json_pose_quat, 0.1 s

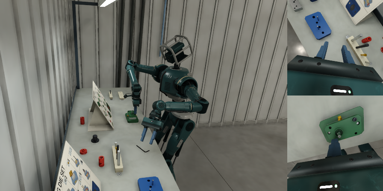R 395 44 75, -1 0 -100, -25 -97 0, 0. L 541 613 180, 49 41 -77, 63 -78 -2, 44. Base. Camera 968 1523 817, -37 -86 -35, -92 38 6
{"right": {"position": [0.395, 0.044, 0.075], "rotation": [0.002, -0.992, 0.126, 0.003], "gripper": 0.000}, "left": {"position": [0.541, 0.613, 0.180], "rotation": [0.121, -0.888, -0.312, -0.316], "gripper": 0.044}, "base": [0.000, 0.000, 0.000]}

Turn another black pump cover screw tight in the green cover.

{"right": {"position": [0.395, 0.043, 0.075], "rotation": [0.003, -0.993, -0.122, 0.000]}, "left": {"position": [0.541, 0.613, 0.179]}}
